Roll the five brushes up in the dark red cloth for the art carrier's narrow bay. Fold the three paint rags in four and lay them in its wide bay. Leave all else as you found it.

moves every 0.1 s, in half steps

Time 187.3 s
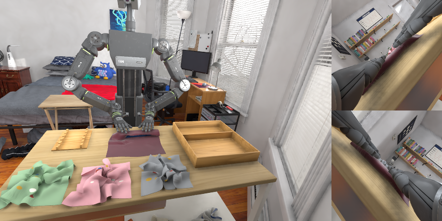C522 R449630461526586455543448426023t546587563i523621581m503625590r485622582l466603571e361569498 L480630469500586449500551586024t547413563i522380581m503371586r485379582l466396570e536568547

R500512502 L500512500
R498510502m500503496 L500510502
Rm501503496
Rm501503496
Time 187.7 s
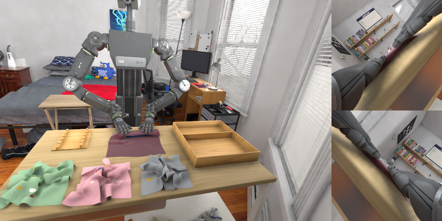C522 R449632461526585455543448426025t546587563i523621581m503628587r485622582l466603571e362569498 L480632469500586448500552586025t547413563i522379580m503371586r485379582l466396570e536568546

R500498502 L498498500
Rm500502496
R500496500m500502496 Li500502502
Rm500502495 L500498502
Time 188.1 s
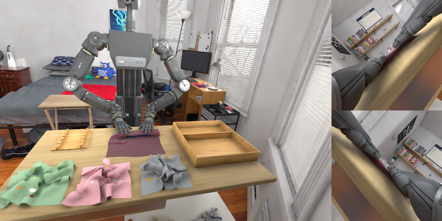C522 R449632461526586455543448426025t546587563i523621581m504629586r485622582l466603571e362569498 L480632469500586448500552586025t547413563i522379581m503371586r485379582l466396570e535568546

Rm500502496
Rm500501498
R500498500 L500498500i500501502
R501498496 L501498496
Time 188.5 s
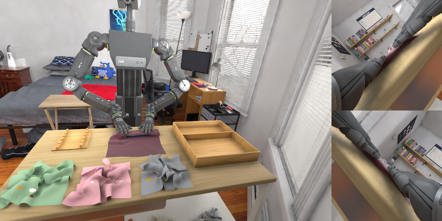C522 R449631461525586455543448426025t546587563i523621581m504628587r485622582l466603571e362569498 L480632469500586448500552586025t547413563i522379581m503371586r485379582l466396570e536568546

R502498487m500501498 L504498487
R504498479m500502497 L506496479500502500500
R507498472m500502497 L507496472i501500500
R509496470m500502497 L509496470i500499499
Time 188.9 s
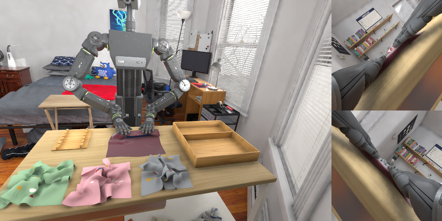C522 R450631458526586455543448426024t546587563i523621581m504627588r485622582l466603571e362569497 L481632466500586449500551586024t547413563i523380583m503371586r485379582l466396570e536568545

R508496468 L510496468i500499498
R508498468502500498500 L510498468i500499498
R510498466 L510498466i500499498
R509500462 L509498462i500499499
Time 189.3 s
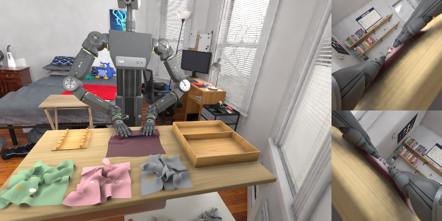C522 R451631452526586456543449426024t546587563i523621581m504627588r485622582l466603571e364569495 L482631461500586448500552586024t547413563i522381583m503371586r485379582l466396570e535568542

R511498459 L511498461i500498498
R509498462 L509498462
R508498466 L508498468i500498498
R505498475e513496483 L507498474
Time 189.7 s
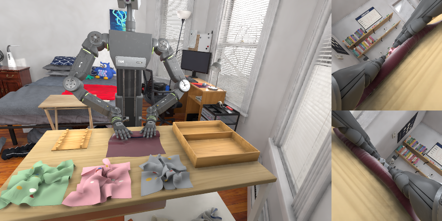C522 R453631446526586456543449426024t546587563i523621581m504627589r485622582l466603571e366568492 L484631454500586448501552586025t547413563i523379581m503371586r485379582l466396570e534568539

R505500485 L505500485
hold
hold
hold
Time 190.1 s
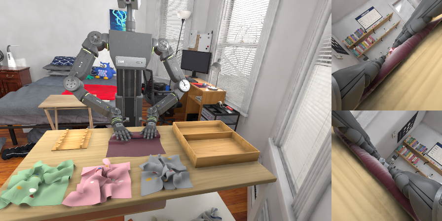C522 R454631444526586456543449426024t546587563i523621581m504627589r485622582l466603571e368568491 L485631452500586449501551586025t547413562i523379581m503371586r485379582l466396570e534567538

Rt501500499
hold
hold
hold
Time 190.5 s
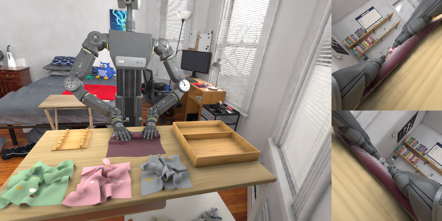C522 R454631444526586456543449426024t547587562i523621581m504627589r485622582l466603571e368568491 L485631452500586448501552586025t547413562i523379581m503371586r485379582l466396570e534567538

hold
R498492502500502502500t500500501 L500492500502498500500
R498484502502502502500 L500486500504498501500e509490492
R498474500507504503500 L500474500508496501500e516486489
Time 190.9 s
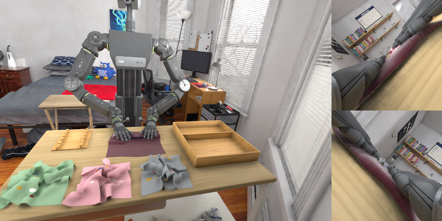C522 R454630444525586456542449425024t547587563i523621581m504627589r485622582l466603571e367568491 L485630452500586449500551586025t547413562i523379581m503371586r485379582l466396570e535567538

R498468500511504502500 L500468502511496502500
R498464500515506503500 L501462504515494503500
R498460502517508505500 L500458502517492505500
R498454502523510506500 L500454502524490508500
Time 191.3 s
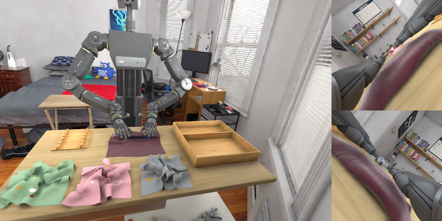C522 R453625444523590462541456420024t547587563i523621581m504627589r485622582l466603571e365566489 L485625452500590456496544590025t547413562i523379581m503371586r485379582l466396570e538564536

R496452503530514507500 L501452504528486509500
R494448503536516506500e494472467 L501450504533484512500
R493448503538518505500e497472464 L501450506535482514500
R493450503537518503500e500474467 L501450504535482516500
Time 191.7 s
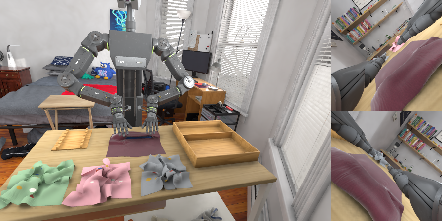C522 R453617444517596477535472410024t547587563i523621581m504627589r485622582l466603571e364562484 L485617453497596471486528595025t547413563i523379581m503371586r485379582l466396570e541561533

R495456505535518504500e503478473 L499456506533482514500
R495464505529514503500 L499464506527486511500
R497474505521510502500 L499474506518490509500
R496484503512506500500 L499484504509494506500
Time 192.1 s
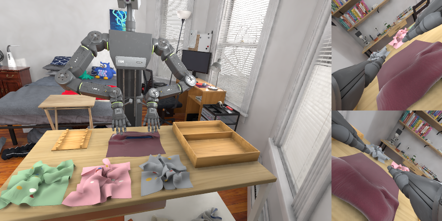C522 R452611445514599493527489404024t547587563i523621581m504627589r485622582l466603571e364559480 L485611454491599487476511597025t547413563i523379581m503371586r485379582l466396570e542558529

R498492502
hold
hold
Li500501501
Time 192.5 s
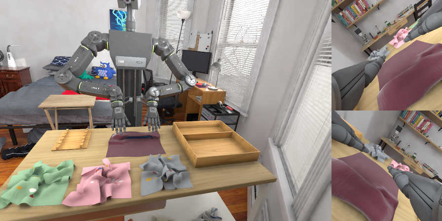C522 R452610446514599495526491404024t547587563i523621581m504627589r485622582l466603571e364558480 L485610454490599488475509596025t547413563i522379581m503371586r485379582l466396570e543557529

Lt509506504i499505505m500502502
Lt519527517i498513513m500510509r501504505l501501501
Lt512553532i497519515m500523515r502514512l503506507
Lt483572538i496523515m500532516r503523516l506510511
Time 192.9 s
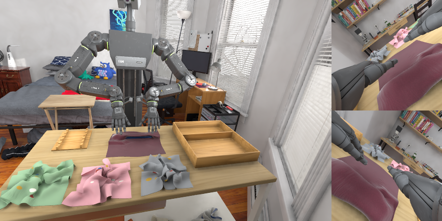C522 R452610446514599495526491404024t547587563i523621581m504627589r485622582l466603571e364558480 L485611454490599488475509596042t564448586i520397598m503388599r487388591l468399575e543557529

Lt451573525i497518509m500525510r503520513l507510510
Lt454548510m500516504r502515507l507510509
Lt471526499m500507501r501511504l504507505
Lr501507502
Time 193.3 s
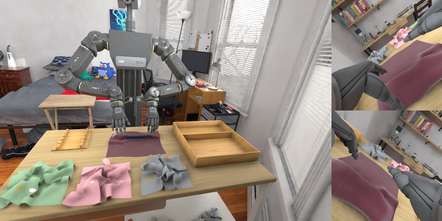C522 R452610446514599495526491404024t547587563i523621581m504627589r485622582l466603571e364558480 L485611454490599488475509596080t516508604i517414605m503409605r489408601l475411585e543557529

Rm500501499 Lt496504499l501502502
Rt508494503i499496505m500498502r500499500
Rt519473517i497487513m500492507r501495505l501499502 Ll501500500
Rt511448532i496477519m500480514r502488511l503496505
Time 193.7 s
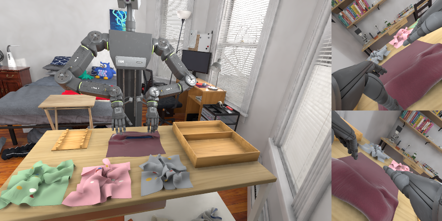C522 R452610446514599495526491404031t561573571i521613590m504621594r486619585l467603572e364558480 L485611454490599488475509596080t513510603i517414605m503410605r490410602l476412586e543557529

Rt483428538i496477516m500469514r503478516l506491510
Rt451427526i498481511m500472509r503476514l508490510
Rt454451511r502481509l507489509
Rt471474499l504493505
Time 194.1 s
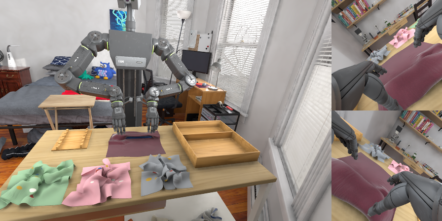C522 R452610446514599495526491404081t519496605i518590604m504590605r489593601l475591584e364558480 L485611454490599488475509596080t513510603i517414605m503410605r490410602l477412585e543557529

Rt489490497r501496502l502496503
hold
hold
Rt499499500
hold
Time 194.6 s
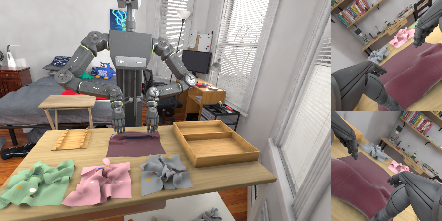C522 R452610446514599495526491404081t513489603i518590604m504590605r490590602l476588585e364558480 L485611454490599488475509596080t513510603i517414605m503410605r490410602l477412585e543557529

hold
hold
R502504502 L500502502
R505508503502500498500 L500508502500500502500
R507516507501500494500 L500516502499500506500
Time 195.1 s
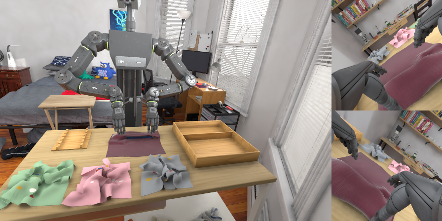C522 R452611446515599495526491404081t513489603i518590604m504590605r490590602l477588585e365559480 L485611455490599488475509596080t513510603i517414605m503410605r490410602l477412585e543557529

R510522508502500491500 L498524502498500509500
R512530512502500489500 L499528504498502511500
R516532511502498489500 L499532504496502511500
R516532511502498489500 L499532504496502511500e500504510
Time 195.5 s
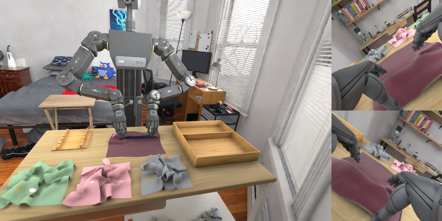C522 R454615447520598496525491404081t513489603i518590604m504590605r490590602l477588585e365561482 L485615455485598488475508596080t513510603i517414605m503410605r490410602l477412585e542559531

R514530512502498489500 L499530504496500511500e499504508
R512524510502500491500 L499524504498500509500
R509518506503500493500 L499518504499500506500
R505510505501500496500
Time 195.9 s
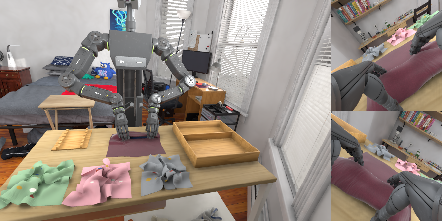C522 R457620448525597498526491404081t513489603i518590604m504590605r490590602l477588585e366563484 L484620455479597486475509596080t513510603i517414605m503410605r490410602l477412585e542559533

hold
hold
hold
Rt500503501i500494501m500497500r500497500l500498501 L498500502t500498501i500501500m500503500r500503500l500502501
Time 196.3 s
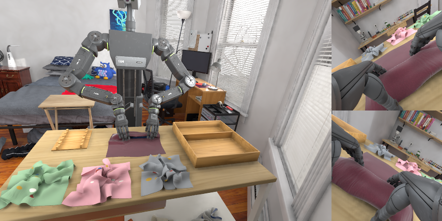C522 R457621449526597498526492404081t513489603i518589604m504590605r490590602l477588586e366563484 L484621455479597486475508596080t513510603i517414605m503410605r490410602l477412585e542559533

R499498504t500508501i500488501m500491500r500491500l500494503 L499500504t500492501i500506500m500509500r500509500l500506504
Rt500512501i500485501m500488500r500488500l500492504 L497500507t500488501i500509500m500512500r500512500l500509505
R497498507t500512500i500487500m500488500r500489500 L498498509498500500500t500489501m500512500r500512500
Rt500511500i500488500m500488500r500489500l500495503 Li501508499m500512500r500512500l500507503
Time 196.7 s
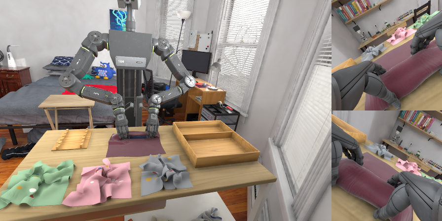C522 R457620449526597498526492404059t513503604i518572605m504576605r490577603l476580590e366563485 L484621456479597486474509596061t513498606i517424606m503423605r490424602l477420590e542560533

R497498507498500498500t500512500i500495500m500488500r500489500l500491502 L499498506t500496499i500510500m500512500r500512500l500509502
R499500506t500506500i500496500m500495500r500491500l500491502 L499498506t499497498i500509500m500505500r500505500l500511501
R499500506t500504500i500498500m500495500l500495501 L498500509t499493499i500505500m500505500r500504500l500506500
R499500506m500499500r500495500l500497499 L498500509t500501500i500501500m500501500r500504500l500505500
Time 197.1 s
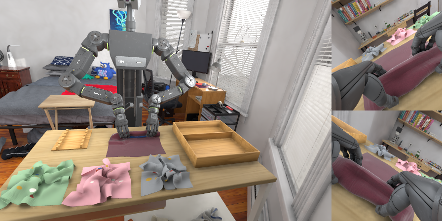C522 R457620450526596497526490404044t513510605i518566605m504568605r490567603l477569593e366563485 L484621457479597485475509596046t512492605i517434606m503432605r490432602l477431592e542560534

R497498507t500508499i500496499m500497499r500494500l500494498 L498500509t500495500i500504499m500505499r500508500l500507500
R497500507t501514498i500493499m500496499 Lt501489499i500508499m500506499r500508500l500507500
R497500507t501516498i500492499m500495499r500494499 L498498509498500498500t500491499i500506499r500501500
R497502507t501513499r500497499l500498500 Li500504500m500504500r500501500l500504500
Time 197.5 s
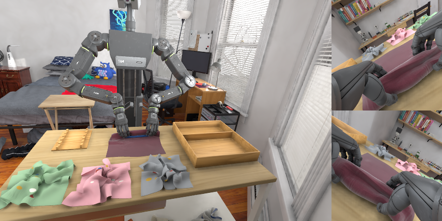C522 R456620451526596497526490404034t513515604i518559604m504565605r490567603l477563591e365563485 L484620458479597485475510596038t513488604i518439605m503435605r489436602l477438592e543560535

R498504509t500506499i500499500r500498499l500497500 L498500509t500494500i500503500m500505500l500504500
Rt500506499i500499500m500496500l500496500 Li500504500m500506500l500504500
R499504506500502500500t500505499i500500501r500499500 L497502507l500503500
R497504507t500503500i500501501 L497502507t500496500l500503500
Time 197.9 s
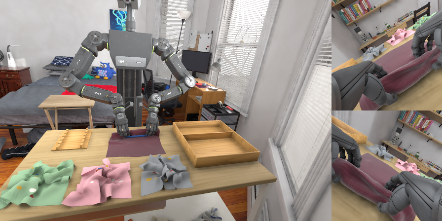C522 R456620451526596497526490404033t513516604i518559605m504566605r490567602l477560591e365564486 L483620458479597484475510596037t513488605i518440605m503436606r490437602l476443592e543560535

R498504509t500502500 L498502509m500506499
R497504507500500500500t500501500r500499500l500499500 Lt500497500
Ri500501500 Lt500498500i500502500m500505499
Rt500501500l500499500
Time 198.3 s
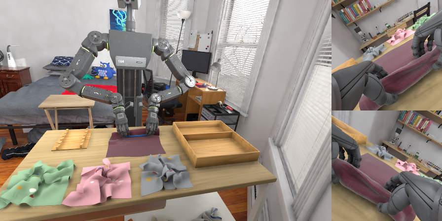C522 R456620452526596496526489404035t512515604i518560605m504566605r490567602l477559591e365564486 L483620459479597484475510596037t513489605i518441605m503437606r490437602l476445592e543560536

hold
Rt500501500i500501500
Lt499498500i500501500
hold
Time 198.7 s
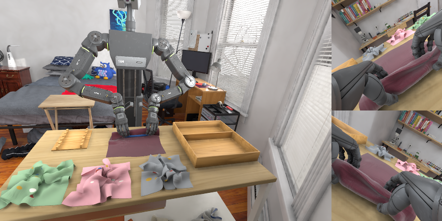C522 R456620452526596496526489404036t512515604i518561605m504565605r490567602l477559591e365564486 L483620459479597484475510596038t513490605i518441605m503437606r490438602l476445592e543560536

hold
hold
R498498502498500498500t500501500r499500500 L498496502496500499500
R500494502494500499500t500497501i500505501m499501501r500504501l499504501 L500492500494500499500t499501500i500495501m500499500r500496501l500495501
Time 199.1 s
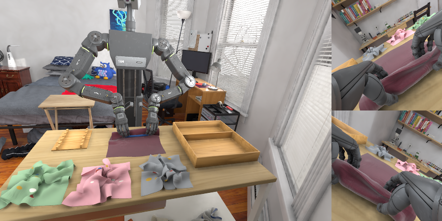C522 R456620452527596495526488404036t512514604i518561605m504565605r489567602l477559591e365564487 L483620459480596483475511596037t513490605i518441605m503438606r490438602l476444592e543560536

R500492498t500486501i500515501m499513501r500513501l499514500 L500490498494500499500t499511500i500484502m500486501r500486501l499484500
R501492496t500477499i500524499m500518501r500518500l499522497e502496491 L501492496t500519499i500474500m500481501r500480500l499472496
R501494494t501479498i500522498m500522499r500518499l499520496 L501494494t500518498i500479498m500478499r500479499l500478495
R502496491l501514495 L502496491i500486497m500484498r500485499l501486495
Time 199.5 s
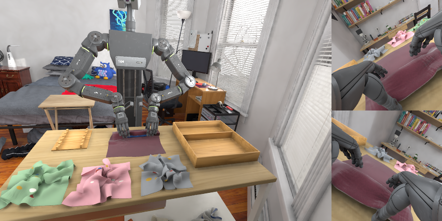C522 R456619451527596493526486404081t513492604i518586605m503586606r489588603l475582589e365564486 L484619458480596481475513596079t513508604i518416606m503417606r489415603l476418589e543560537

R502498491502500500500m500507499 L502498491502500500500i500494498r500492499l501493496
R502500491l501504498 L501498492l501496498
R501500492502500500500 L501498492m500499500l500498499
R501500492502500500500 L502498491502500500500
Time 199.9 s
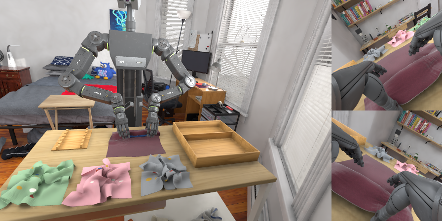C522 R457619449527596494526487404081t513489603i518589604m503589605r489590602l477587586e365563485 L484619457480596482475512596080t512510603i518413605m503410605r489410602l476412586e543560535

R501498494 L502500491
R503498493502500502500 L503500493502500502500
R502498491 L501500494
R502498491502500502500 L503498493502500502500
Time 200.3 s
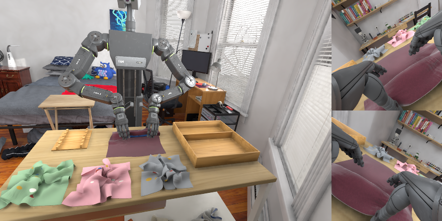C522 R457619448526596496526489404081t513489603i518589604m503589605r489590602l477587586e366563484 L484619455479596483475511596080t512511603i518412605m503410605r489410602l476412586e543560534

R502498491 L502498491
R503498493502500500500 L502498491502500500500
R503500493502500500500 L502498491502500500500
R503500493 L502498491
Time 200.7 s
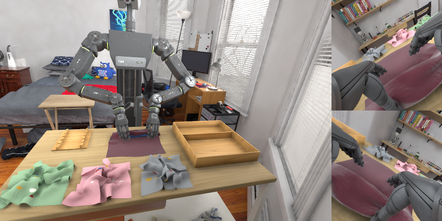C522 R458619446526596497526490404081t513489603i518589604m503589605r489590602l477587586e367563483 L485619453479597485475510596080t512511603i518412605m503410605r489410602l476412586e542559533

R502498491502500500500 L502500491502500502500
R501498492502500502500 L501500494
R501498494
L500498498
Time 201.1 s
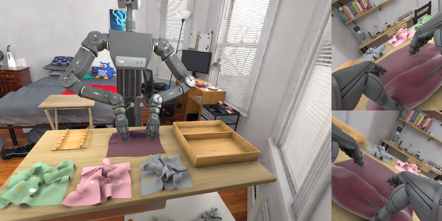C522 R458619445526597498526491404081t513489603i518589604m503589605r489590602l477587586e368562482 L485619452478597486475509596080t512511603i518412605m503410605r489410602l476412586e542559532

hold
hold
hold
hold
